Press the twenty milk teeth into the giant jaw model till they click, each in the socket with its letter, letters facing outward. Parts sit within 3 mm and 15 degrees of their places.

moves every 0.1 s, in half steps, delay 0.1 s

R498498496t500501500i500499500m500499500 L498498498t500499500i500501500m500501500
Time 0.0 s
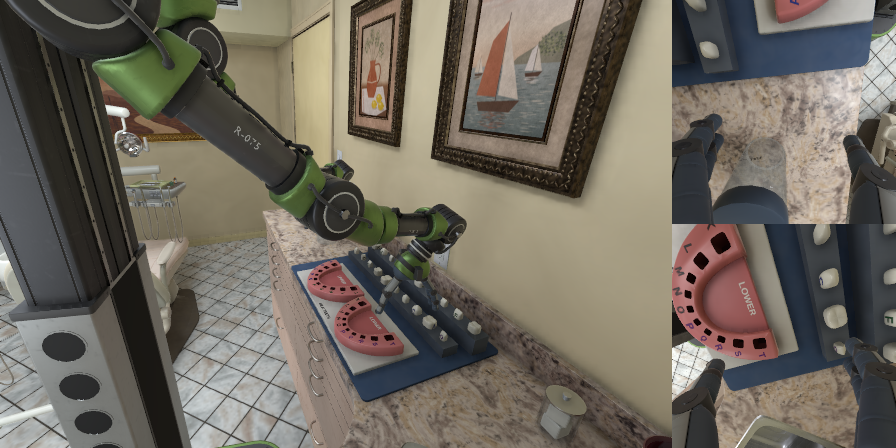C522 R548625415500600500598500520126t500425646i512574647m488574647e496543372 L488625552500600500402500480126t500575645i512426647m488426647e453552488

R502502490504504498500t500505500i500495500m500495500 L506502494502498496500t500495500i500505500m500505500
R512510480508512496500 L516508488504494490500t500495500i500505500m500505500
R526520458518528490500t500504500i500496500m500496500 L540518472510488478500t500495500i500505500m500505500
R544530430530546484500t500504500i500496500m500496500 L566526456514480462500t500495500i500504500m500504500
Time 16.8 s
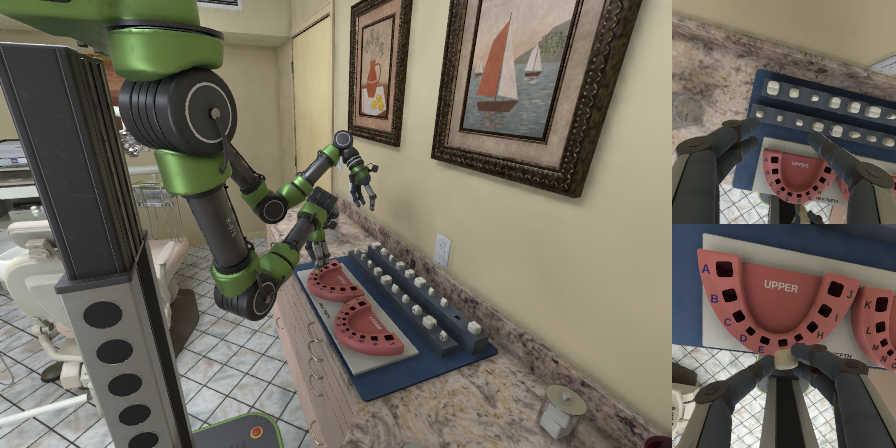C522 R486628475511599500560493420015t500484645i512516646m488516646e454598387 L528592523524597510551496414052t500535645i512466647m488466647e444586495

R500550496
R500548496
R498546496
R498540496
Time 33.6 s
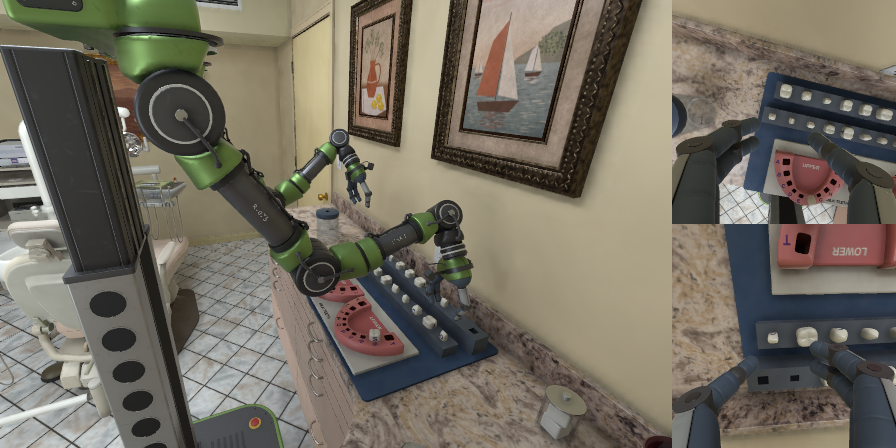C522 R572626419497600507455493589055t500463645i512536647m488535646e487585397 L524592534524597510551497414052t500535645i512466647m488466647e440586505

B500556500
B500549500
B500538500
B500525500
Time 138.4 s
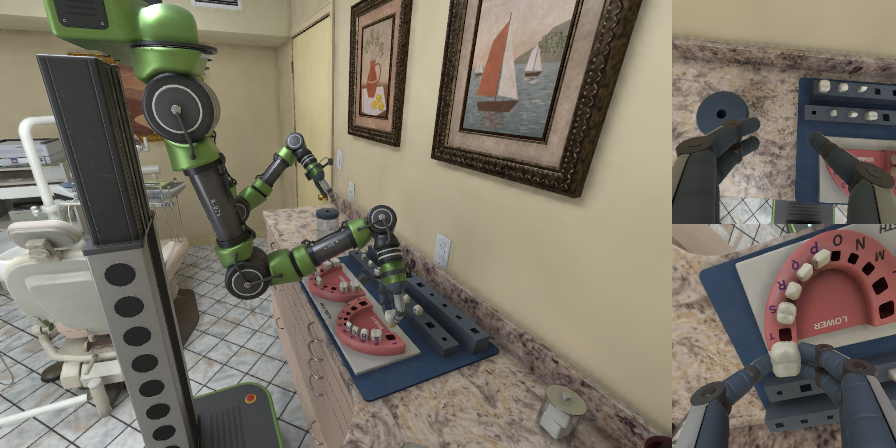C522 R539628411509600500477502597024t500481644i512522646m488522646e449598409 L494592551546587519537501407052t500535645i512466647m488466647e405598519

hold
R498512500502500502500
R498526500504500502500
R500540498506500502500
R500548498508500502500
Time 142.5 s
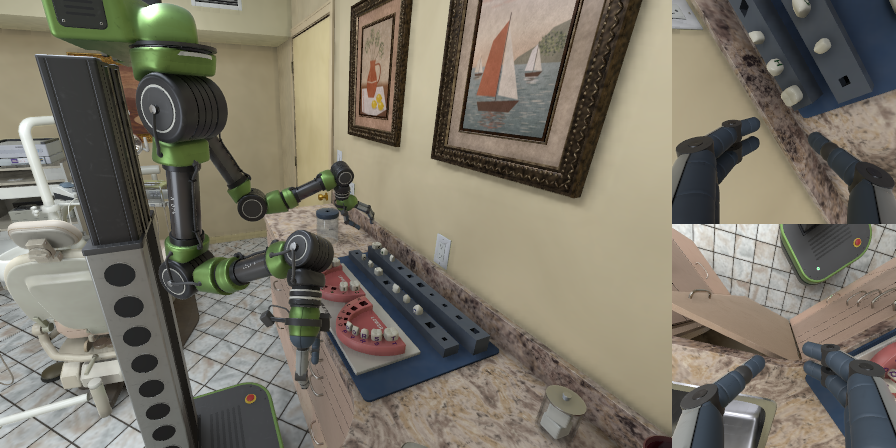C522 R485626360501600501509499600041t500471646i512528646m488528647e412599411 L531620542561579505428554543052t500535645i512466647m488466647e428590515

R468504472 L542528490530572546500
L542530490528570548500
L540530490528566548500
L538528490526560546500
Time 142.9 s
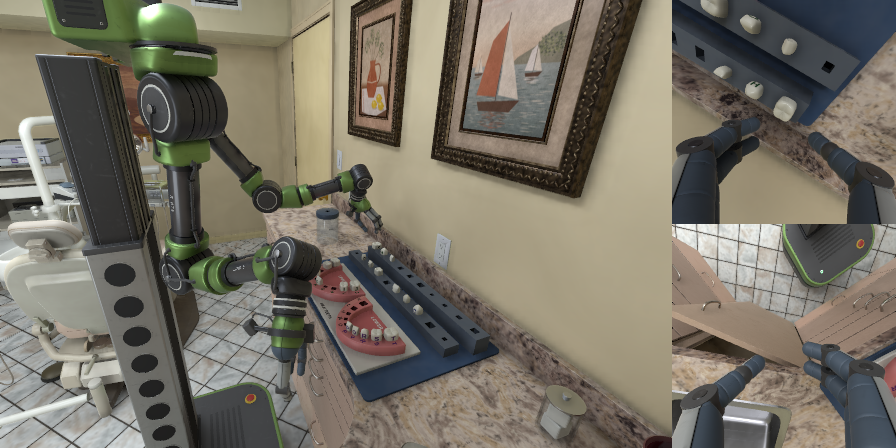C522 R481626357500600501511499599041t500471646i512528646m488528647e411599413 L538626541538593498442525578052t500535645i512466647m488466647e443581515

L528522492520548538500
L518516494514534528500
L508508496
L502504498504508506500
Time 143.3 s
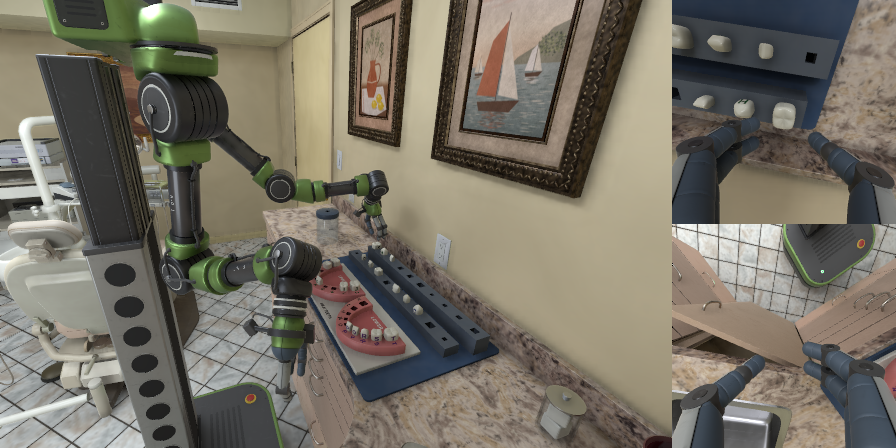C522 R481626357500600500511500599041t500471646i512528646m488528647e411599413 L542629539519598501459507591052t500535645i512466647m488466647e452572513

hold
hold
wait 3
L498498502
hold
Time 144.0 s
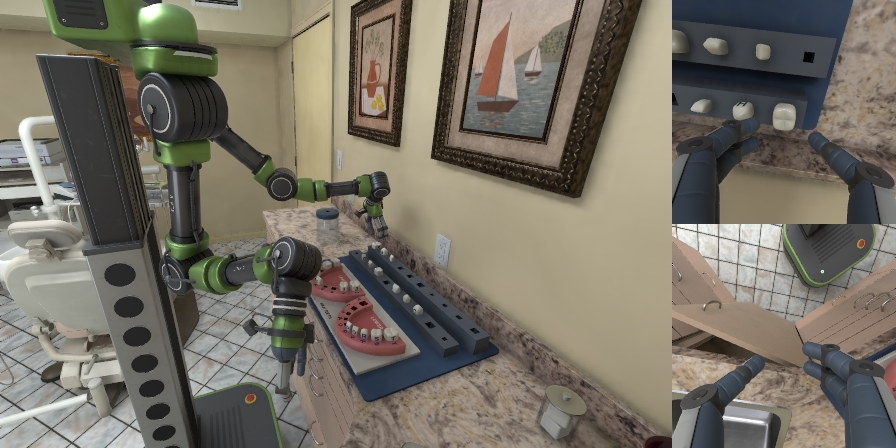C522 R481626357500600500511500599041t500471646i512528646m488528647e411599413 L542629539519598501460506591052t500535645i512466647m488466647e453572513

hold
L496508502t500495500i500505500m500505500
L496522502498500500500
L496536500498498500500t500495500i500505500m500505500
L498544500t500495500i500505500m500505500
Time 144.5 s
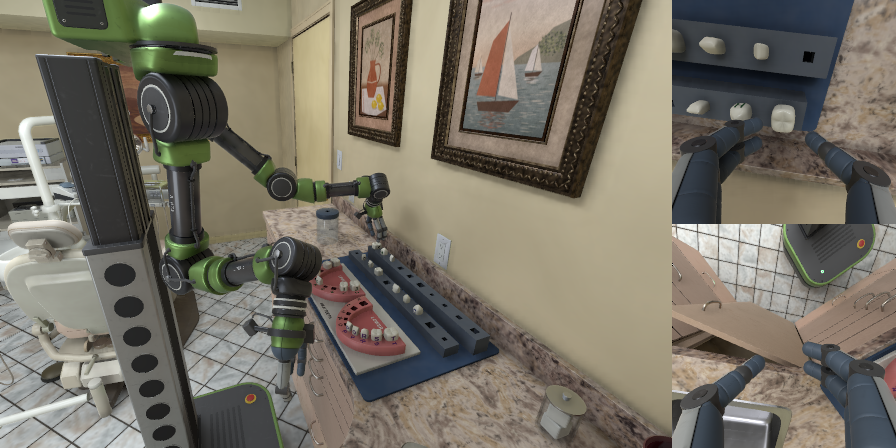C522 R481626357500600500511500599041t500471646i512528646m488528647e411599413 L542632540519598501460507591045t500531645i512470647m488470647e453572513

L498544500t500495500i500505500m500505500
L498536500t500495500i500505500m500505500
L496522500t500495500i500505500m500505500
L496510500t500496500i500505500m500505500
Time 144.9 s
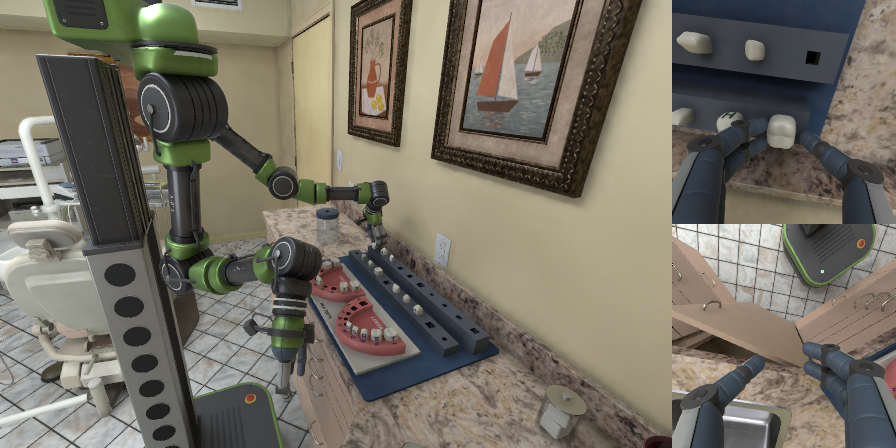C522 R481626357500600500511500599041t500471646i512528646m488528647e411599413 L542639540518598501459507591033t500525645i512475647m488475647e454570514

Lt500495500i500499500m500499500
Lt500496500m500499500
Lt500501500i500501500m500501500
L496500502t500492497i500510498m500510498
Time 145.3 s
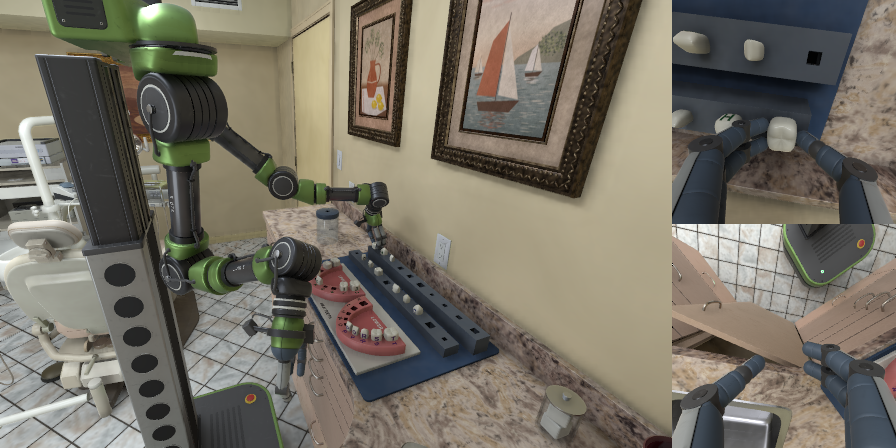C522 R481626357500600500511500599041t500471646i512528646m488528647e411599413 L542639540519598501459507591029t500521645i512475647m488476647e454570514

L496486500t500482493i500517495m500518495
L496470500t500475488i500522492m500522492
L496452494498494494500i500520493
L492444484496486484500i500521492m500521492
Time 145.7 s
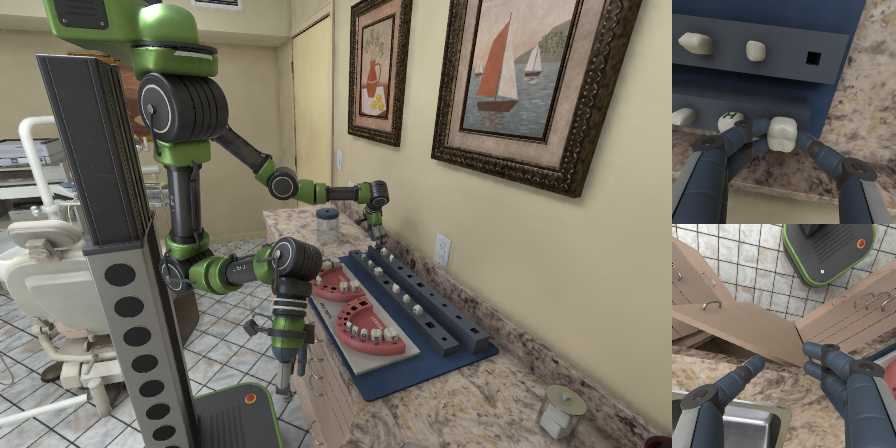C522 R482627357500600500511500599041t500471646i512528646m488528647e411599413 L542637539519598501459507591024t500519644i512478646m488478646e454571514

L486450464490472468500
L480460444486456456500t500477490m500522492
L476472428480442446500
L474480420476436444500
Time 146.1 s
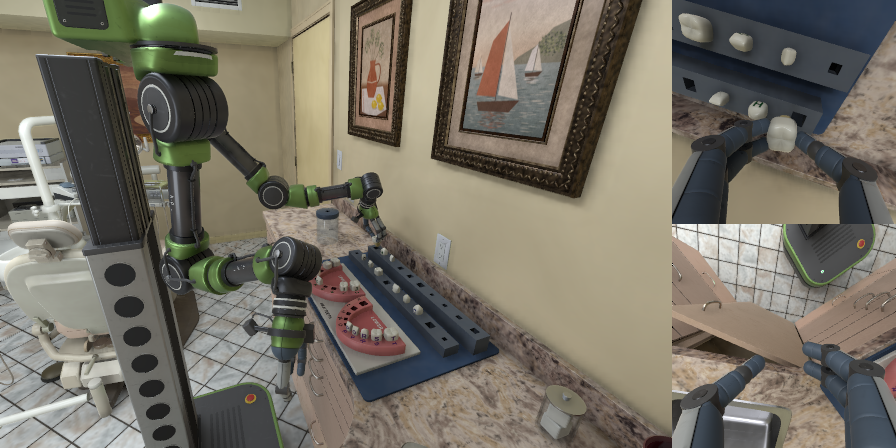C522 R481626357500600500511500599041t500471646i512528646m488528647e411599413 L541629533537593500446521582024t500519644i512478646m488478646e446578512

L474486418472432446500
L476490418470430448500
L478492418466426452500
L478494416464424456500
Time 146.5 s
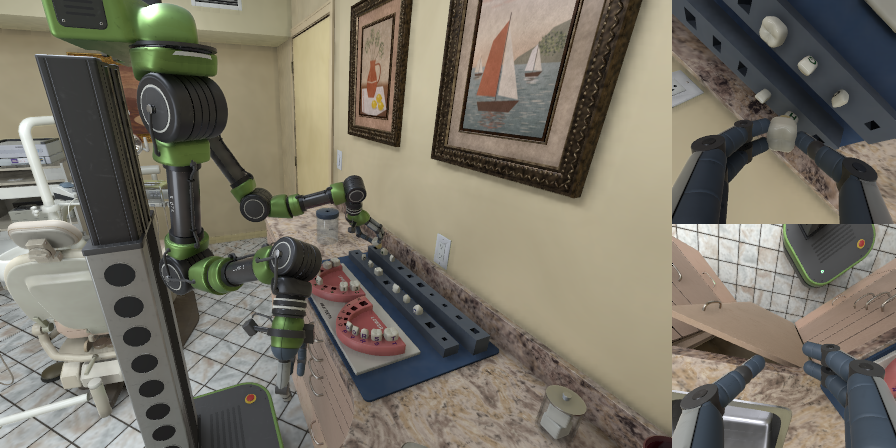C522 R481626357500600500511500599041t500471646i512528646m488528647e411599413 L538626517565575509430555546024t500519644i512478646m488478646e428590505

L478494416462424462500
L478496416460422466500
L480496418458422470500
L480498418456422474500
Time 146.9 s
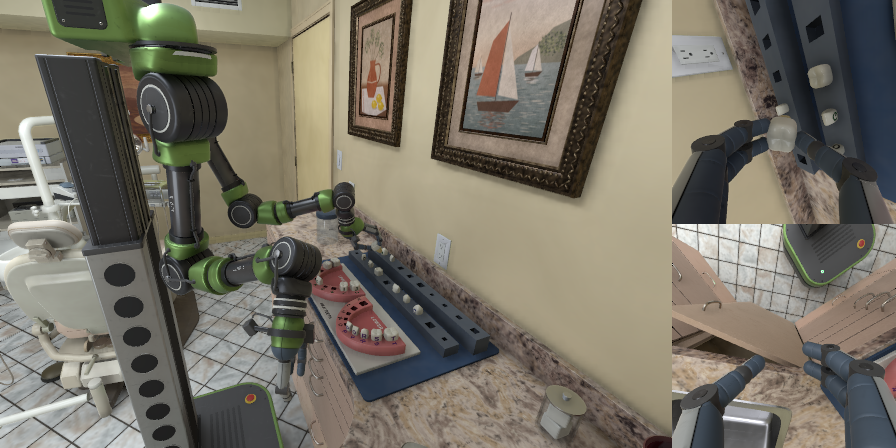C522 R481626357500600500511500599041t500471646i512528646m488528647e411599413 L535625505572565523432573505024t500519644i512478646m488478646e423593502

L480498418454420480500
L480498418452420484500
L482496418452420490500
L482496418450420496500
